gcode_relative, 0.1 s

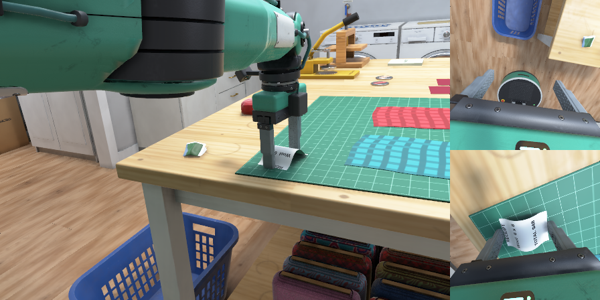R 796 -373 796, 0 0 -100, 99 -16 0, 81. L 695 56 1038, 0 0 -100, 0 -100 0, 110. Camera 213 -610 1043, 80 49 -35, 50 -86 -9

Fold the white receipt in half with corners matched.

T1 G91 G1 X0.1 Y-0.1 Z2.3 A0.0 B0.0 C0.0 S80.7
T2 G91 G1 X0.4 Y-0.1 Z-0.2
